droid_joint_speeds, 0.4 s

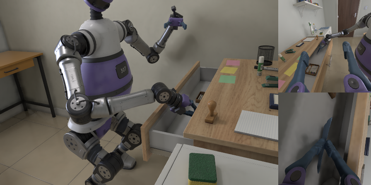R joints 45 39 -53 93 -119 45 -62, 612 -145 77, 54 54 -64, 76 0 64, 1. L joints 14 41 30 121 -57 85 -26, 374 298 384, 28 -95 -9, -95 -29 11, 100. Torso joints 106. Camera 824 -1038 594, -44 80 -41, 89 45 -8

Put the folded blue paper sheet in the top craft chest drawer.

[0.05, -0.03, -0.04, -0.10, 0.30, 0.32, 0.04, 1.00, 0.00, 0.00, 0.00, 0.00, 0.00, 0.00, 0.00, 0.00, 0.000]
